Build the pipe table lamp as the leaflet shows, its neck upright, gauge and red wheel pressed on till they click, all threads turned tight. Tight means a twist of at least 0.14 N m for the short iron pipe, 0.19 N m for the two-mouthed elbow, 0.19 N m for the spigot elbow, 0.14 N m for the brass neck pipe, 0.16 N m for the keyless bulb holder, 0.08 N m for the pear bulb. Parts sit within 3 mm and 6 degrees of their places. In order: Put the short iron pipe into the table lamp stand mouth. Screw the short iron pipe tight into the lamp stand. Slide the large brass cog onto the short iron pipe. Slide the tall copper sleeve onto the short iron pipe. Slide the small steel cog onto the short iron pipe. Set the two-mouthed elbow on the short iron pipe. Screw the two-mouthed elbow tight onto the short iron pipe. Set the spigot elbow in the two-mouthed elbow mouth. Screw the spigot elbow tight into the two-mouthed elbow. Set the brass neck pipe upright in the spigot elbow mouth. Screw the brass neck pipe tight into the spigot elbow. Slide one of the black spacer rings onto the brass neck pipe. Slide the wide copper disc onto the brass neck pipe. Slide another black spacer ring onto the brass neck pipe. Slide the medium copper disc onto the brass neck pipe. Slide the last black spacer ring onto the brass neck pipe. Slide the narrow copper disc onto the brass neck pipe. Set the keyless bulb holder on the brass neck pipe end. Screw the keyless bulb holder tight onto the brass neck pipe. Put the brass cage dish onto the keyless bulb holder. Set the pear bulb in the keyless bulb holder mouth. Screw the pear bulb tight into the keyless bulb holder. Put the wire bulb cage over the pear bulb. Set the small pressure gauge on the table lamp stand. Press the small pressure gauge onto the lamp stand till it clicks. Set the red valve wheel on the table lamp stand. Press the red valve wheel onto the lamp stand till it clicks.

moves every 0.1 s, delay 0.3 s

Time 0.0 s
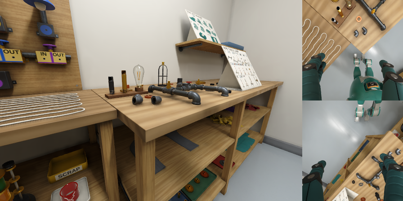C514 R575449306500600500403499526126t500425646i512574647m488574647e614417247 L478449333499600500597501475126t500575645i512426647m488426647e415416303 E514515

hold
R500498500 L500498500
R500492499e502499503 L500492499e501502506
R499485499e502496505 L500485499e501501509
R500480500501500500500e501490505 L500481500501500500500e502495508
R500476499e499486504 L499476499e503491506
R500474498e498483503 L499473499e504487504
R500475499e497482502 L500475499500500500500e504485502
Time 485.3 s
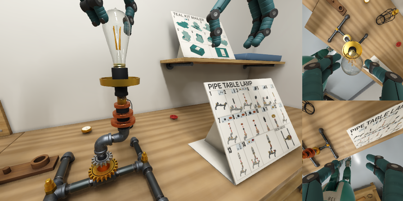C515 R549485324500600500600500502066t500458646i512541647m488541647e602441274 L482478318500600500548500588061t500540646i512463646m488461646e424440276 E496516

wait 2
L500498500
L500489500
L500479500
L500473500e510485495
L500474500e510484495
L494484502500498500500e503490496
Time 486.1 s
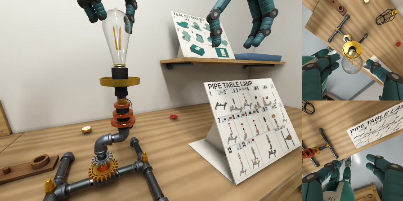C515 R549485324500600500600500502066t500458646i512541647m488541647e602441274 L482476318501600500548500588065t500542646i512460646m488459646e425440276 E496516

L486498505500494500500t500496500i500504500m500504500e493496497
L474506509500486500500t500488500i500512500m500512500e483500496
L465515513500477500500t500488500m500512500e477506496
L457521515500467500500t500488500i500512500m500512500e472509496
L453523516500460501500t500497499i500502500m500502500e471509494
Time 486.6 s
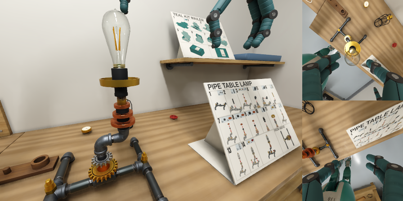C515 R549485324500600500600500502066t500458646i512541647m488541647e602441274 L479466319501600500545500589064t500542646i512460646m488460646e426434273 E496516

L450524517500457501500t500494498i500504499m500504499e472511494
L450520515500457500500t500499500i500500501m500500501e475509492
L452518513500462500500t500495500i500503500m500503500e478508492
L457516512500470500500t500493499i500506499m500506499e482508494
L467514510500481500500t500500501i500501500m500501500e487507496
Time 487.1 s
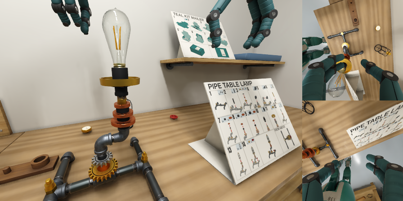C515 R549485324500600500600500502066t500458646i512541647m488541647e602441274 L456476327500600500484500599038t500528645i512473646m488472646e412438271 E496516

L478507507500490501500t500497499i500504499m500504499
L489502503t500503501i500499501m500500501
hold
hold
hold
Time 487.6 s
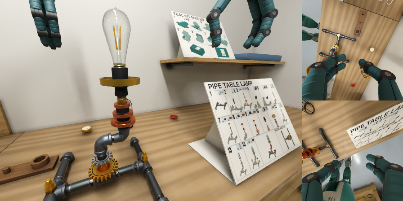C515 R549484324500600500600500502066t500458646i512541647m488541647e602441273 L436484333500600500439500580030t500523645i512476646m488476646e403442268 E496516

hold
hold
B503499496
B509497484
B518493468
L501501503500500500500 B527489452
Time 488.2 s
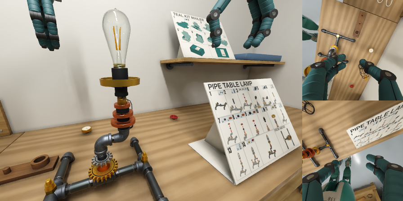C515 R549485324500600500600500502066t500458646i512541647m488541647e602441274 L435484333499600500439500579032t500525645i512476647m488476647e403442268 E496516

B534487441
B537486435
L501500500 B538485434
B535486437
B530488446
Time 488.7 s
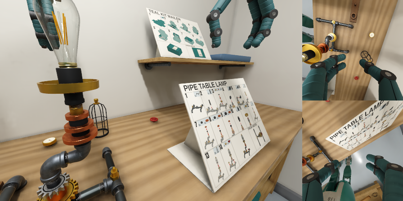C515 R549485324500600500600500502066t500458646i512541647m488541647e599441274 L435484333500600500439500579032t500525645i512476647m488476647e401442263 E496516

B522491460
B513495477
hold
hold
hold
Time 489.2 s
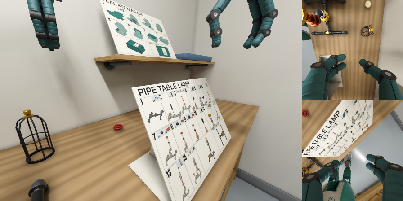C515 R549485324499600500600501502066t500458646i512541647m488541647e601441273 L435485333499600500439500579032t500525645i512476647m488476647e402442265 E496516

hold
hold
hold
hold
hold
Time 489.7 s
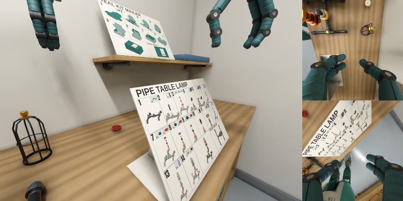C515 R549485324500600500600500502066t500458646i512541647m488541647e602441274 L435485333500600500439500579032t500525645i512476647m488476647e403442268 E496516

hold
hold
L491506502500502500500
L480514503500504500500
L468524504500507500500
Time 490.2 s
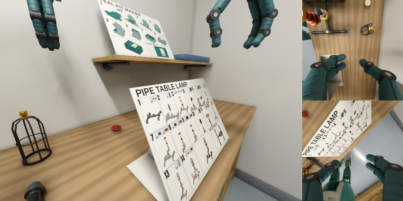C515 R549485324500600500600500502066t500458646i512541647m488541647e602441274 L435484333500600500439499579032t500525645i512476647m488476647e403442268 E496516

L460531506500510500500
L456535508500513500500
L455535508500515500500e486517495
L458535507501515500500e488516496
L462534506501513500500e491517497
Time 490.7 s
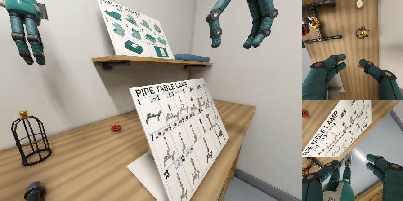C515 R549485324500600500600500502066t500458646i512541647m488541647e602441274 L420496335500600500450500586032t500525645i512476647m488476647e397448266 E496516

L472535505500511500500e494517499
L482537503500509500500
L492533502500506501500
R500498500 L497521501501504501500
L500512500
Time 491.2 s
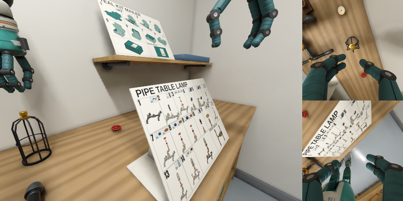C515 R549485324500600500600500502066t500458646i512541647m488541647e602441274 L401515339500600500472500596032t500525645i512476647m488476647e392457265 E496516

hold
hold
L500500500
L499501499
L497506497
L495512496499500499500
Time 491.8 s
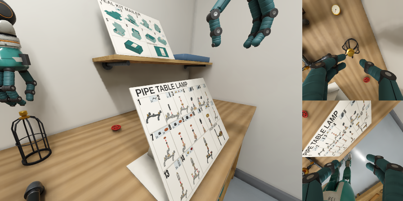C515 R549484324500600500600500502066t500458646i512541647m488541647e602441274 L400524339500600500477500597032t500525645i512476647m488476647e390462265 E496516

L495517497
L498519499
L500516499
L500511500
L500506500
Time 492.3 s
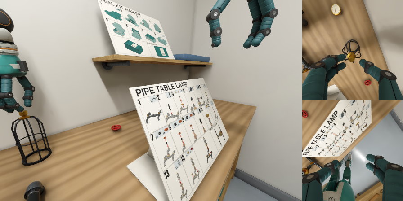C515 R549485324500600500600500502066t500458646i512541647m488541647e602441274 L398529338500600499477501597032t500525645i512476647m488476647e389464264 E496516

hold
L500500500
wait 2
L500500500
Lt500496500i500505500m500505500
Lt500495500
Lt500495500i500505500m500506500
Lt500495500i500506500m500506500
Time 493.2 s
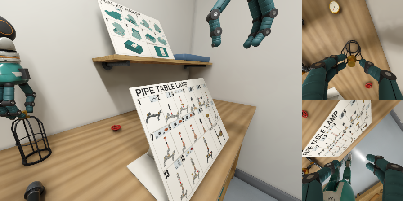C515 R549484324500600500600500502066t500458646i512541647m488541647e602441274 L398534337500600499477501597032t500525645i512476647m488476647e389467264 E496516

Lt500495500i500505500m500506500
Lt500495500i500506500m500506500
Lt500495500i500506500m500506500
Lt500495500i500506500m500506500
Lt500501500i500506500m500501499
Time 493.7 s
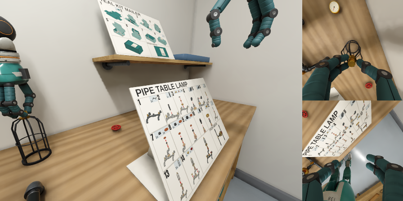C515 R549484324500600500600500502066t500458646i512541647m488541647e602441274 L398534337500600499477501597015t500517645i512484647m488485647e389467264 E496516

Lt500497499i500502499m500504498
Lt500491496i500505497m500508496
Lt500487495i500507497m500510497
Li500507497m500509497
L500500500
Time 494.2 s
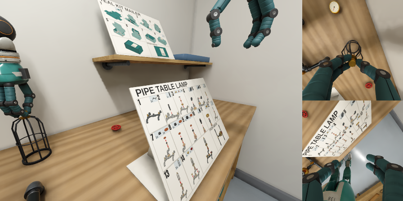C515 R549484324500600500600500502066t500458646i512541647m488541647e602441274 L398534338500600499477501597010t500515646i512489647m488488647e389467264 E496516

hold
Lm500509496
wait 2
L500494500
L500487500500498500500
L500477500500487500500
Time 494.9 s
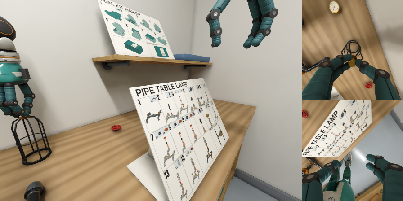C515 R549484324500600500600500502066t500458646i512541647m488541647e602441274 L398534338500600499477501597007t500513645i512490646m488489647e389467264 E496516

L500470500500476500500e502483498
L500466500500466500500t500488495i500508497m500510497e503480498
L500468500500462500500t500487494i500509496m500511496
L501474499499468500500t500485493i500510496m500512495
L500479500500478500500
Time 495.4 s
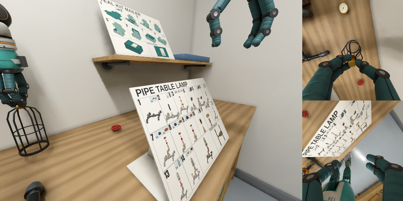C515 R549484324500600500600500502066t500458646i512541647m488541647e602441274 L398523338501600500454500589007t500513645i512490646m488489647e389463264 E496516

L500488500500488500500
hold
L500500500
hold
B499501500
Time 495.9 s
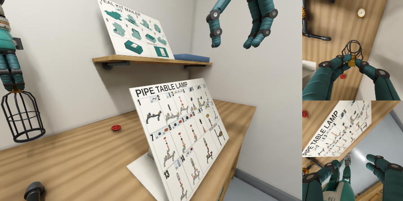C515 R549485324500600500600500502066t500458646i512541647m488541647e602441274 L398512337500600500421500561006t500513645i512490646m488489647e390457263 E496516

B496505500
B489512500
B482520500
B477526500
B474529499
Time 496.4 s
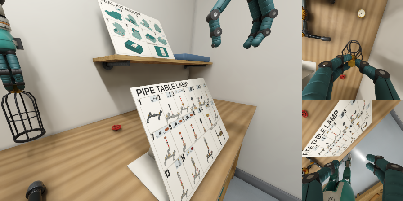C515 R549485324499600500600501502066t500458646i512541647m488541647e602441274 L398512338500600500421500561006t500513645i512490646m488489647e390457263 E496516

B475528499
L501500500 B480524500
B486516500
B493507500
hold
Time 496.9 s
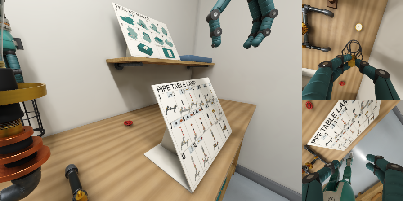C515 R549484324500600500600500502066t500458646i512541647m488541647e603441275 L398512338501600500421500561006t500513645i512490646m488489647e392457265 E496516

hold
hold
hold
hold
hold
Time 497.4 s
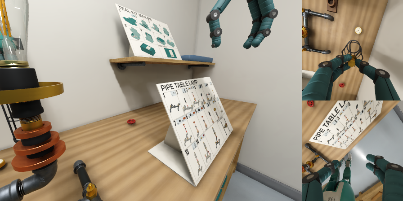C515 R549485324500600500600500502066t500458646i512541647m488541647e601441273 L398512337500600500421500561006t500513645i512490646m488489647e390457263 E496516

hold
hold
hold
E501500
E514494
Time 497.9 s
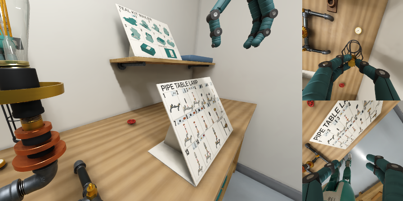C515 R549485324500600500600500502066t500458646i512541647m488541647e602441273 L398512337500600500421500561006t500513645i512490646m488489647e390457263 E496516

E542481
E575467
E601455
E610451
E600455
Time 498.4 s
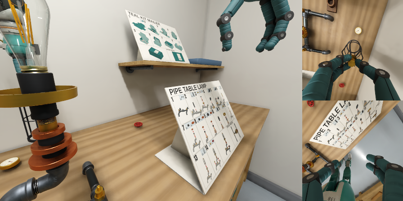C513 R558486319500600500600500492066t500458646i512541647m488541647e605442264 L409513347500600500427500568006t500513645i512490646m488489647e394458273 E501514

E571469
hold
hold
hold
hold
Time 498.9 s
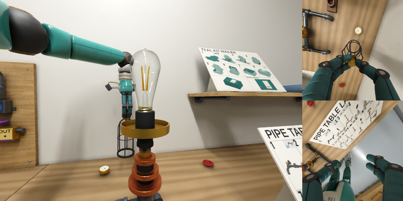C500 R594490281500600500584500445066t500458646i512541647m488541647e610447210 L476518377500600500469500595006t500513645i512490646m488489647e428463320 E530501

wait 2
L500497500
L501487497
L502475493
L504463487500499500500
L505455481500497500500
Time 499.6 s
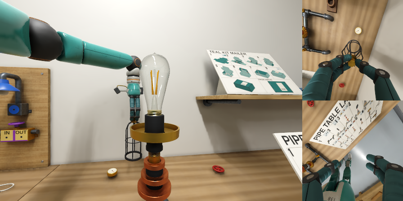C499 R596491278500600500582500443066t500458646i512541647m488541647e609447206 L481518377500600500472500596006t500513645i512490646m488489647e432463322 E532500

L507450476500496500500
L508449474500494500500e498475492
L508449473499492499500e500474491
L508449472499492499500e502476491
L507449471499491500500e504476490
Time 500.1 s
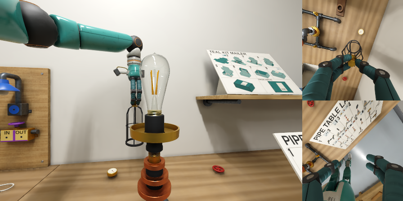C499 R596491278500600500582500443066t500458646i512541647m488541647e609447206 L484498369500600500468500595006t500513645i512490646m488489647e430454320 E532500

L507451471499490500500e506472487
L506449471499490500500e506466482
L505449471499490500500e507461477
L506452469499490500500e508465477
L506451467499490499500e509466476
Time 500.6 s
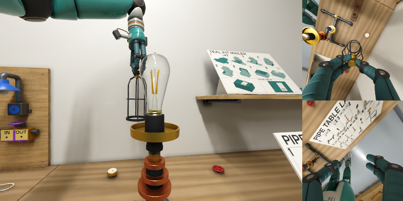C499 R596491278500600500582500443066t500458646i512541647m488541647e609447206 L488470354501600500453501588006t500513645i512490646m488489647e431440314 E532500

L508455465499490499500e509470476
L510458461499490500500e510470473
L512464458499491500500e509471472
L514466455500491500500e508472468
L514470454500492500500e507475468
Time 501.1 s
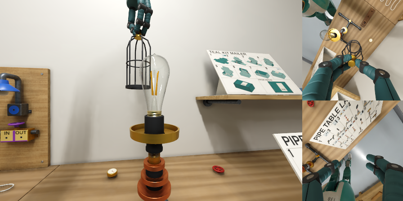C499 R596491278500600500582500443066t500458646i512541647m488541647e609447206 L491444337503600499437503578006t500513645i512490646m488489647e435421301 E532500

L514479456499493500500e507482475
L513486461499495499500
L511498468499497500500
L507509480499498500500
L503513490
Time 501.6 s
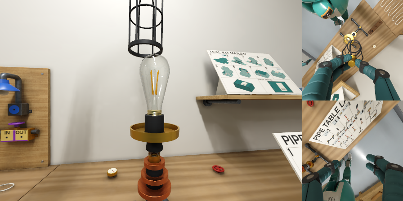C499 R596491278500600500582500443066t500458646i512541647m488541647e609447206 L498427313503600499426503567006t500513645i512490646m488489647e439407285 E532500

L501509497
L500503499
hold
hold
hold
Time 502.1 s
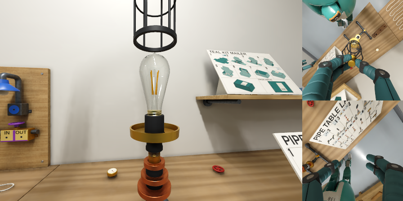C499 R596491278500600500582500443066t500458646i512541647m488541647e609447206 L502430303503600498423504564006t500513645i512490646m488489647e437406283 E532500

hold
L500499501
hold
hold
hold
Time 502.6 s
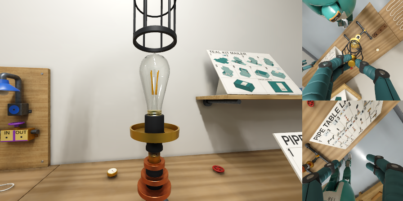C499 R596491278500600500582500443066t500458646i512541647m488541647e609447206 L502430303503600498423504564006t500513645i512490646m488489647e436406284 E532500

L500507501500498500500
L500515502500497500500
L500523502
L500527501e489512516
L500529500
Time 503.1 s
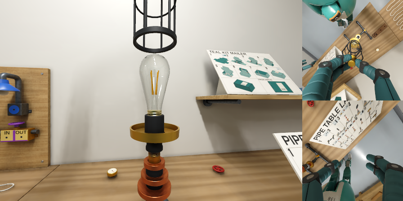C499 R596491278500600500582500443066t500458646i512541647m488541647e609447206 L502431303504600498423504563006t500513645i512490646m488489647e436406284 E532500

L500530501
L500530500
L500531500
L500532500e493506506
L500531500e492506505
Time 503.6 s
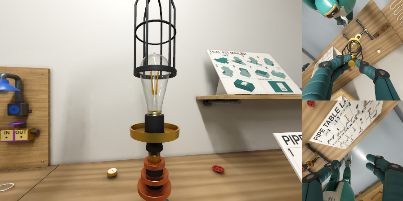C499 R596491278500600500582500443066t500458646i512541647m488541647e609447206 L502446304503600498422504562006t500513645i512490646m488489647e430411290 E532500

L500527499e493506505
L500522500t500487494i500511495e497505505
L500511500e498502502
hold
hold
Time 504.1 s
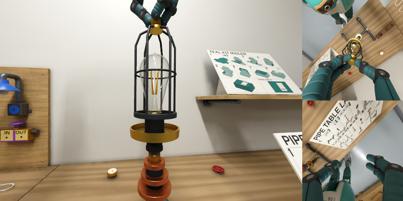C499 R596491278500600500582500443066t500458646i512541647m488541647e609447206 L502463304503600498422504562006t500512645i512490646m488489647e427415294 E532500

hold
hold
hold
hold
hold
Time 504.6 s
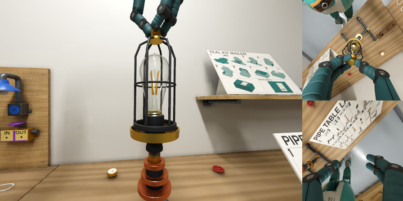C499 R596491278500600500582500443066t500458646i512541647m488541647e609447206 L502466304504600498422504562006t500512645i512490646m488489647e426416295 E532500

hold
L499501499
L499504499
L499506499
L499507500
hold
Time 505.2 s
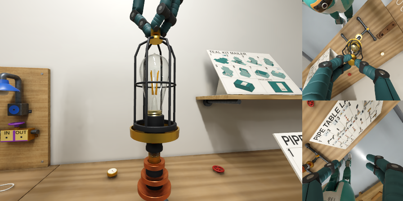C499 R596491278500600500582500443066t500458646i512541647m488541647e609447206 L502467303504600498422504562006t500512645i512490646m488489647e426416295 E532500

L500501500
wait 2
L500500500t500493498i500506498m500506498
Lt500499500i500501500m500501500
Lt500501500i500498500m500498500
Lt500502500i500497500m500497500
Lt500504499i500496499m500496499
Lt500508500i500491500m500491500
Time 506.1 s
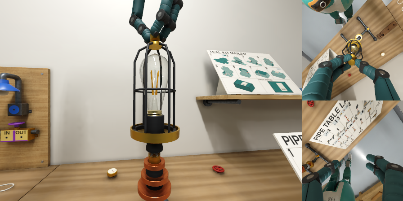C499 R596491278500600500582500443066t500458646i512541647m488541647e609447206 L501469303504600498422504562008t500514645i512489647m488488647e425417295 E532500

Lt500511500i500488500m500489500
Lt500507500i500491500
Lm500496500
Li500499500
hold
hold
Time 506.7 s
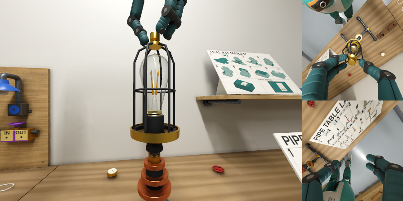C499 R596491278500600500582500443066t500458646i512541647m488541647e609447206 L501469303504600498422504562030t500524645i512477646m488477647e425417295 E532500

L500489500
L500478501500499500500
L499473505500495500500e503493493
L497476511499490500500t500505500i500495500m500495499e503494494
L494489521499486501500t500513500i500487500m500487499e501500500
L492505531499483501500t500513500i500487500m500487500e501504505
L491519539500477501500e498507507
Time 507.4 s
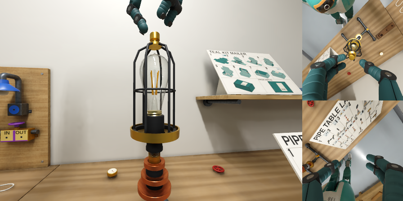C499 R596491278500600500582500443066t500458646i512541647m488541647e609447206 L501461304504600498420504560032t500525645i512476646m488476647e426415294 E532500

L490529542500471501500e497510510
L489536542499467501500i500498500m500498500e497513513
L489538541499465500500e495516515
L488541539500463501500e496517514
L487544537500461502500e498518515
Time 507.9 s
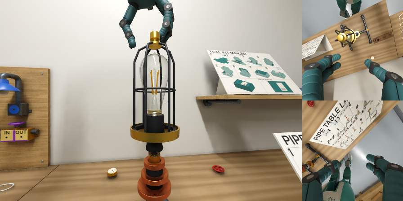C499 R596491278500600500582500443066t500458646i512541647m488541647e609447206 L497465321503600498403503525058t500538645i512463646m488463647e426417296 E532500

L488542533500459501500e495518513
L487546531499459501500
L486547529500459501500e497522515
L486546528501459500500
L485549526500459500500
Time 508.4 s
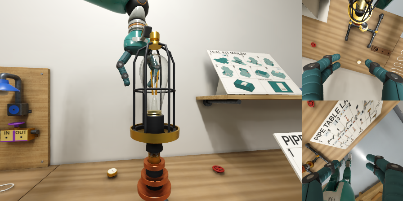C499 R596490278500600500582500443066t500458646i512541647m488541647e609447206 L490488342502600498411501455059t500539645i512462646m488462647e425427304 E532500

L485550524499460501500e501523514
L485550524500461501500e501525514
L483549523501464500500e498527513
L481546523501467500500
L479549521500469500500
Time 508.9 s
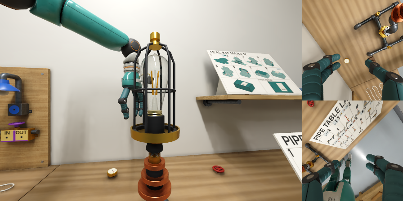C499 R596491278500600500582500443066t500458646i512541647m488541647e609447206 L483514357501600499467500406059t500539645i512462646m488462647e425438312 E532500

L479550520500472500500
L477549520501477500500e499530510
L476548519501486500500e498532509
L476546517
L479540514
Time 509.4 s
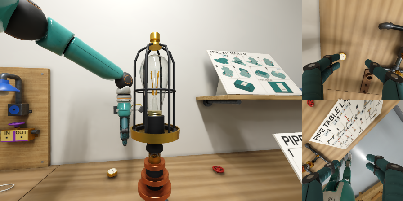C499 R596491278500600500582500443066t500458646i512541647m488541647e609447206 L472541369501600500527500404059t500539645i512462646m488462647e425453318 E532500

L483533512
L489525509
L492518506
L495510503
hold
